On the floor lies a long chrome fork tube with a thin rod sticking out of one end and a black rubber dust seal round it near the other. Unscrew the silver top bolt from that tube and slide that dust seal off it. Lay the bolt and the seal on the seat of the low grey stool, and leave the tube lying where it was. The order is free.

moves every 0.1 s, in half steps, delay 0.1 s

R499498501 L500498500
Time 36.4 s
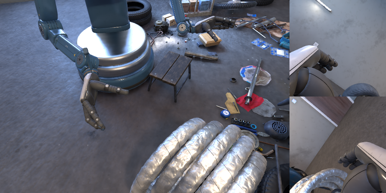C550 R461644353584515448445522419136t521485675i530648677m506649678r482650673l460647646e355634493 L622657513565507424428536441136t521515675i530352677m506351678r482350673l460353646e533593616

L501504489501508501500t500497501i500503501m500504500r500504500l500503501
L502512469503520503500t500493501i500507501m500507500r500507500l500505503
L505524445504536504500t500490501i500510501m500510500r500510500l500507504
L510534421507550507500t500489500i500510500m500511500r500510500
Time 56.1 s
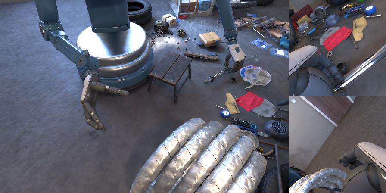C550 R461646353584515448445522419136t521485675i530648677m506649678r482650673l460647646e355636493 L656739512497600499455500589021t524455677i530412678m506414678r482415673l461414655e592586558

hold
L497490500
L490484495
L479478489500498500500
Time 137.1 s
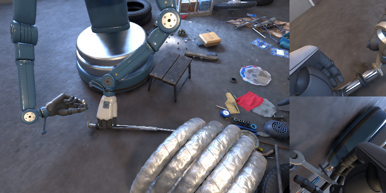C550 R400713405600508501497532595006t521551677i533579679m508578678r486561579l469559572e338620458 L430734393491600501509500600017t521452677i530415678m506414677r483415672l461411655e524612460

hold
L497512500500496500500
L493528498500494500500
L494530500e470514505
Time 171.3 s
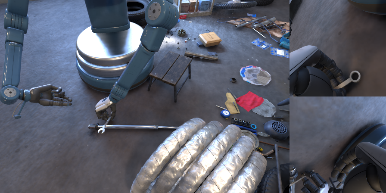C550 R377705410596526489494556583025t521543676i534589678m509590678r486557594l470555584e312620492 L432745407504596472596488474010t521450677i534419678m509419678r486443594l470444585e513591438

Lt502483494i499506497m499506496r500499496l501499497
Lt503473490i498510495m499511494r500500496l501500496
Lt503473490i497512495m499512494r500500496l501500496
Lt502473490i497514495m499513494r500500496l501499496
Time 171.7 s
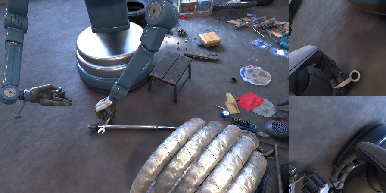C550 R377705410596526489494556583025t521543676i534589678m509590678r486557594l470555584e312620492 L432745407504596472596488474007t522447676i534419678m509420678r486443591l470444582e513591438

Lt502478491r500500496l501499496
Lt502485494r500499496l500499497
Lr500499496l500500497
Lt502484493m500507497r499499496l500499497
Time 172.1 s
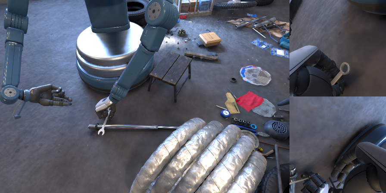C550 R377705410596526489494556583025t521543676i534589678m509590678r486557594l470555584e312620492 L432745407504596472596488474000t522436673i533424677m508427675r486443586l470443577e513591438

Lt501487495i498508497m500505498
Lt500496498i499502499m501499500r500500502l501501502
Lt499511502i500493501m501490502r500503505l501502506
Lt499518503i501490501m501487502r500501509l500501504
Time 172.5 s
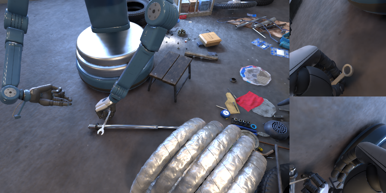C550 R377705410596526489494556583025t521543676i534589678m509590678r486557594l470555584e312620492 L432745407504596472596488474000t522437673i533423677m508426675r486442583l470442575e513591438

Lt499517503i501490501m500488502l500501503
Lr500499505l500500502
Ll500500502
Li500498500r500499502l500500503
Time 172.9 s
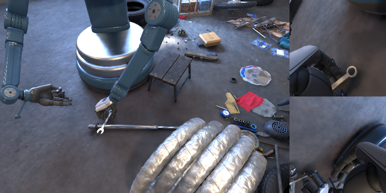C550 R377705410596526489494556583025t521543676i534589678m509590678r486557594l470555584e312620492 L432745407504596472596488474020t521454676i533414678m509413678r486444592l470444581e513591438

Li500498500
Ll501500502
Li501498501l501500502
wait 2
L500498503501502504500e521522521
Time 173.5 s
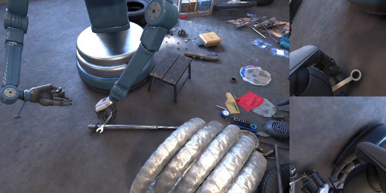C550 R377705410596526489495556583025t521543676i534589678m509590678r486557594l470555584e312620492 L432744407504596472596488474022t521455676i534412678m509412678r486443594l470444585e513591438

L500496506502506509500e535536533
L503496506504508510500
L501496501502508511500i500501500
L503498503502506509500
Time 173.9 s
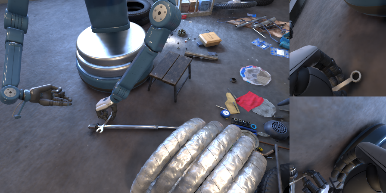C550 R377705410596526489495556583025t521543676i534589678m509590678r486557594l470555584e312620492 L431744408499596474595493470022t521455676i534411678m509412678r486443594l470444585e518596442

L500496503501504507500
L500496500501502504500
hold
hold
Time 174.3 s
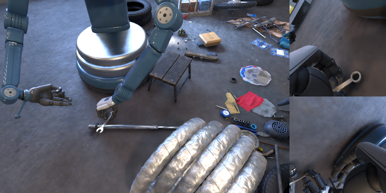C550 R376705410596526489495556583025t521543676i534589678m509590678r486557594l470555584e312620492 L431744408493597475594498467022t521455676i534412678m509412678r486443594l470444585e522600447

hold
L496498501497498494500t500497500i499505499m500503500
L496498501496498490500t500496500i499506499m500504500
L497496500496498493500t500496500i500506500m500504500
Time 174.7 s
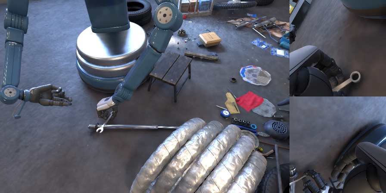C550 R377705410596526489494556583025t521543676i534589678m509590678r486557594l470555584e312620492 L431744408495597475594497467021t521454676i534413678m509413678r486443594l470444585e521599446

Lt500496500i500504500m500504500
Lt500497500i500504500m500504500
Lt500496500i500505500m500504500
Lt500501500i499500500m500501500
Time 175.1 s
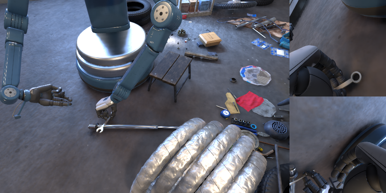C550 R377705410596526489494556583025t521543676i534589678m509590678r486557594l470555584e312620492 L431744408498596473595493468011t522450677i534419678m509418678r486443594l470444585e519596443

Lt501490497i499504498m500503498r500500498l500500498
Lt502480493i498508496m500508496r500500496l500500496
Lt503472490i498513495m499512494r500500496l501500496
Lt502474490r500500496l501499496
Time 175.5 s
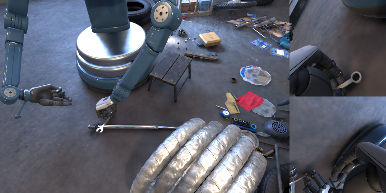C550 R377705410596526489495556583025t521543676i534589678m509590678r486557594l470555584e312620492 L431744408498596473595493468008t522448676i533420678m509419677r486443592l470444583e519596443

Lr500500496l501499496
Li497513495r500500496
Lt502476491r499499496l500499497
L500496500r499499496l500499497
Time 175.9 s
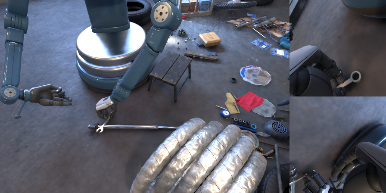C550 R377705410596526489495556583025t521543676i534589678m509590678r486557594l470555584e312620492 L431744408498596474595493468006t522447676i534420678m509419677r486443587l470443578e519596443

L500492500
L501488499r500499496l500499497
L506482497e510490493
L507476496e513484491
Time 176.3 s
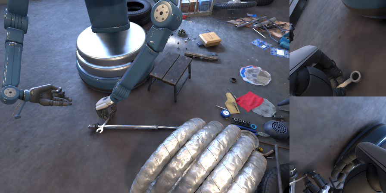C550 R377705410596526489495556583025t521543676i534589678m509590678r486557594l470555584e312620492 L431743408498596474595493468007t522447676i533420678m509419677r486442582l469442575e519595442

L507468496r500498499l500499499e514476485
L507464493e512470481
L510464493e514470480
L510466496r499498499e514472482
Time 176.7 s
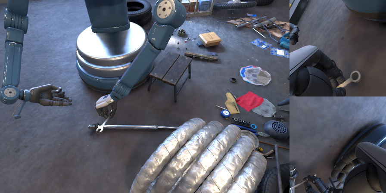C550 R376705410596526489495556583025t521543676i534589678m509590678r486557594l470555584e312620492 L433737407498596473595493468007t521447676i533420678m509419677r486440580l469441573e522589438

L507470496e511478488
L504478496
hold
hold
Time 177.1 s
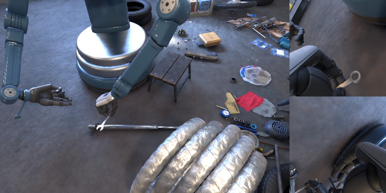C550 R376705410596526489495556583025t521543676i534589678m509590678r486557594l470555584e312620492 L434732407498596474595493468007t521447676i533420678m509419677r485439580l469440573e525584435

L500496500
hold
hold
L508494500500498500500
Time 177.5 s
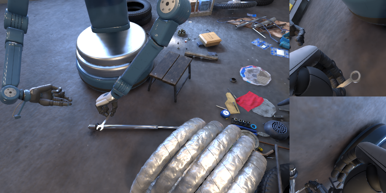C550 R377705410596526489495556583025t521543676i534589678m509590678r486557594l470555584e312620492 L434731406498596474595493468007t521447676i533420678m509419677r485439580l469440573e525583435

L520492498499494501500
L534490496500492503500
L544488498501492504500
L555484496500488506500
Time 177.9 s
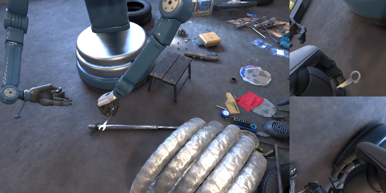C550 R377705410596526489495556583025t521543676i534589678m509590678r486557594l470555584e312620492 L438730406498596474596494471007t521447676i533420678m509419677r485439580l469440573e529582435

L567482497500484506500
L580482493500482506500
L590478492500480506500
L604476493498478507500
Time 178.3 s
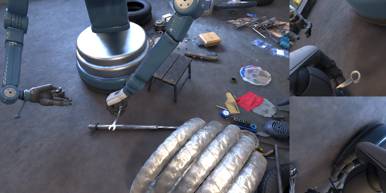C550 R376705410596526489495556583025t521543676i534589678m509590678r486557594l470555584e312620492 L452727405498596474598497482007t521447676i533420678m509419677r485439580l469440573e544581441

L612476494500474508500
L618478497501472507500
L618480500500472506500
L617484502498472504500
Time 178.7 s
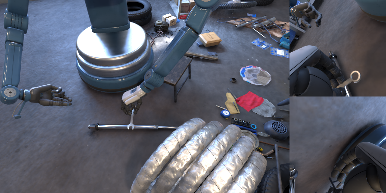C550 R376705410596526489495556583025t521543676i534589678m509590678r486557594l470555584e312620492 L475722404498597474600502500007t521447676i533420678m508419677r485439580l469440573e565579454

L619488507499470501500
L617490508499468501500
L616490509499468501500
L618492512500468500500
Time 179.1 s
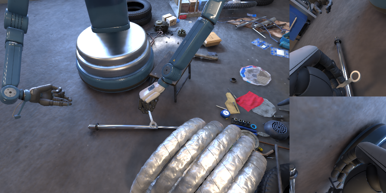C550 R377705410596526489495556583025t521543676i534589678m509590678r486557594l470555584e312620492 L500719404502596473597504522007t521447676i533420678m508419677r485439580l469440573e582577471

L617492511499470499500
L615492515499470499500
L615492518497468500500
L615494523497466500500
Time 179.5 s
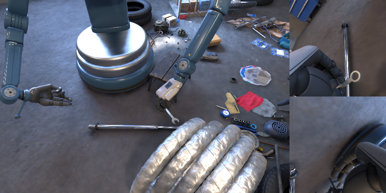C550 R377705410596526489495556583025t521543676i534589678m509590678r486557594l470555584e312620492 L525718407508597475590504543007t521447676i533420678m508419677r485439580l469440573e592575487

L615498529499466499500
L612496532499466499500
L610496536499466499500
L610498539499466499500
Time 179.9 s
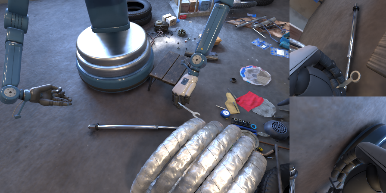C550 R377705410596526489495556583025t521543676i534589678m509590678r486557594l470555584e312620492 L549717413513597478576504564007t521447676i533420678m508419677r485439580l469440573e599574505

L611500540499464499500e514498573
L610500542499464499500
L607498541499466499500
L606502547499466499500
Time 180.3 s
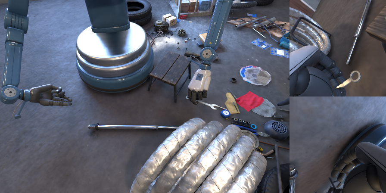C550 R377705410596526489494556583025t521543676i534589678m509590678r486557594l470555584e312621492 L573717421518597482557505582007t521447676i533420678m508419677r485439580l469440573e603574521

L606504547499464499500
L605506551499464499500t502477491m499513493
L605506551499464499500
L602510557500466497500e496502538
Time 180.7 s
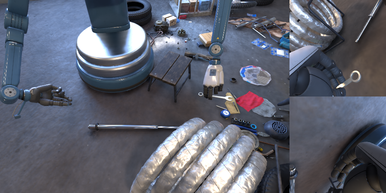C550 R377705410596526488494556583025t521543676i534589678m509590678r486557594l470555584e312621492 L596718431521597487534505594007t521447676i533420678m508419677r485439580l469440573e603574534

L602510557500466497500e497500530
L600510555500464497500
L602512557499464499500
L600514558499466499500
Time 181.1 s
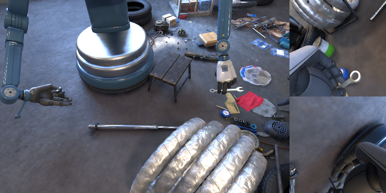C550 R377705410596526489494556583025t521543676i534589678m509590678r486557594l470555584e312620491 L618721444523597494509504599007t521447676i533420678m508420677r485439580l469440573e602574543

L599520559501468499500
L599524557500470497500
L595530555499474499500
L585534556500476500500
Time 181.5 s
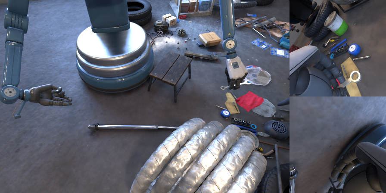C550 R377705410596527489494556583025t521543676i534589678m509590678r486557594l470555584e312620491 L640725456523597499486504599006t521447676i533420678m508419677r485439580l469440573e598579548

L575532548500478497500
L566528541500482497500
L556526536500486497500
L547522528500488497500
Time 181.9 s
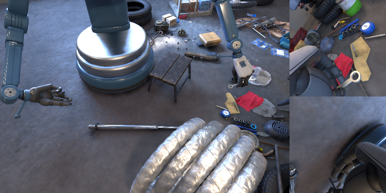C550 R377705410596527489494556583025t521543676i534589678m509590678r486557594l470555584e312620491 L657732467521598503470504595006t521448676i533420678m508420677r485439580l469440573e590591550

L537518523500490497500
L527512516500492497500
L518508511500494497500e481526485
L508504503e488518492
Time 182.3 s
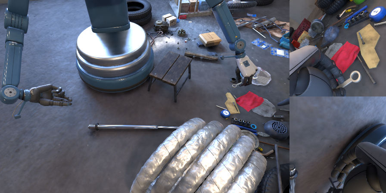C550 R377705410596527489494556583025t521543676i534589678m509590678r486557594l470555584e312620491 L666737473521598504463504593006t521448676i533420678m508420677r485439580l469440573e585599546

L501500501e495506497
L499496499e499500499
Le499500499
hold
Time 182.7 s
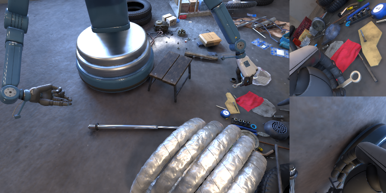C550 R377705410596526489494556583025t521543676i534589678m509590678r486557594l470555584e312620491 L667737474521598504462504592006t521448676i533420678m508420677r485439580l469440573e583601545

hold
L500502500
L501508499
L501516499
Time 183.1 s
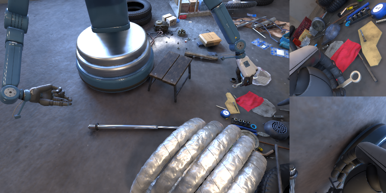C550 R377705410596526489494556583025t521543676i534589678m509590678r486557594l470555584e312620491 L667738473522598505462504592006t521448676i533420678m508420677r485439580l469440573e582602545

L503520497
L500522497
L500520497
L500514500
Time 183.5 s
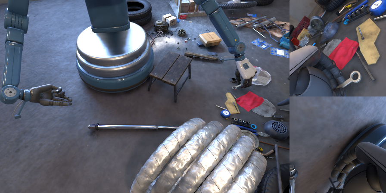C550 R377705410596527489494556583025t521543676i534589678m509590678r486557594l470555584e312620491 L667743473521598504462504592006t521448676i533420678m508420677r485439580l469440573e578607537

L497510500
L501504501t501476491m500512494
L499502499
hold
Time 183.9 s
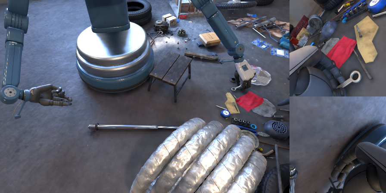C550 R377705410596527489494556583025t521543676i534589678m509590678r486557594l470555584e312620491 L667746473521598504462504592006t521447676i533420678m508420677r485439580l469440573e576609531

hold
L500502500t501479493i498511496m499511495
L500504500t501485496i499508498m499508497
L499506501t500489497i500505499m500506498
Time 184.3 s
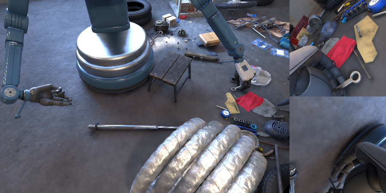C550 R377705410596526489494556583025t521543676i534589678m509590678r486557594l470555584e312620491 L667746473522598504462504592006t521448676i533421677m509419677r485439580l469440573e575609529

L498508504t501491498i500502500m500505498
L497510503t502492498i500501500m500504498
L496510504t502493498i500499500m500503498
Li500499500m500501499
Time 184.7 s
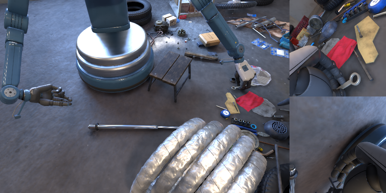C550 R377705410596526489494556583025t521543676i534589678m509590678r486557594l470555584e312620491 L668746472521598504462505592007t519450677i533424677m509420677r485439580l469440573e575609524

Lt503494498r500500501l501501501
Lr500501502
Li500499501r500501502l501501502
Lt502496499m500501500
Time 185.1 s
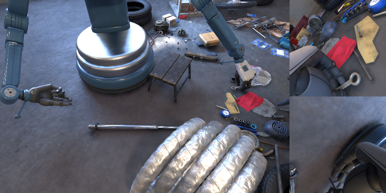C550 R377705410596526489494556583025t521543676i534589678m509590678r486557594l470555584e313620491 L668746472521598504462504592008t519450676i533423676m509419677r486439581l469441573e575609524

Lt501498500i500499500r500500499l500500499
Lt500499500i500499500m500499500r500499498
Lt500501500
Li500498500m500499499
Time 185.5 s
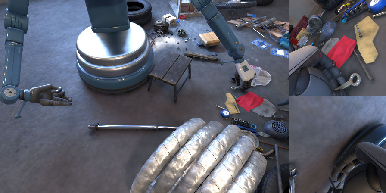C550 R377705410596526489494556583025t521543676i534589678m509590678r486557594l470555584e312620491 L668746472521598504462504592009t519451676i533423676m509418678r486440581l469441573e575609524

Lt500502500m500499500
Lt500504500i500495501m500497500
Lt501506500i501494501m500497500
Lt501507501i501493501
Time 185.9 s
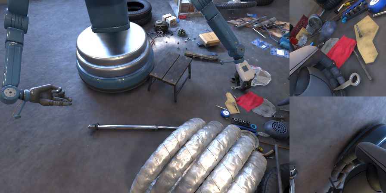C550 R377705410596526489494556583025t521543676i534589678m509590678r486557594l470555584e312620491 L667746472521598505462504592010t519451676i533423675m509417677r486439580l469441573e575609524

Li501493502
Lt501508502i501492502
Li501492503
L498504507t501510503i501491503
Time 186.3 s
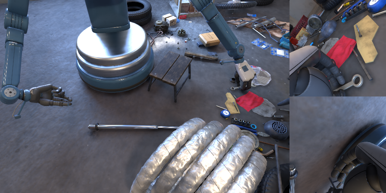C550 R377705410596526489494556583025t521543676i534589678m509590678r486557594l470555584e312620491 L667746472521598505462504593012t519451675i533421675m509415677r486439580l469441573e575609524

L500490506t503506502i501489504m500499501r500504514l502503512
L500474506t503500501i501493503m500501500r500504512l502503511
L497466503500498500500t502491498i500500501m500502499r500501506l501501505
L493468498500496500500t500498500i500501500m500499500r500500503l500500503
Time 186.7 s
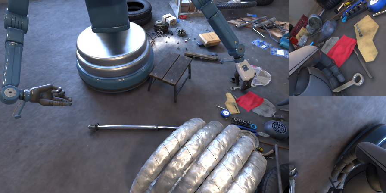C550 R377705409596526489494556583025t521543676i534589678m509590678r486557594l470555584e312620491 L668745473522597505462503592022t521456677i534412678m509414678r486443591l470444582e577608533

R500500500 L489478499501496499500
L489480499501496499500r500500503l500500502
R500500500 L490480501501496499500r500500501
R499500501 L489480497
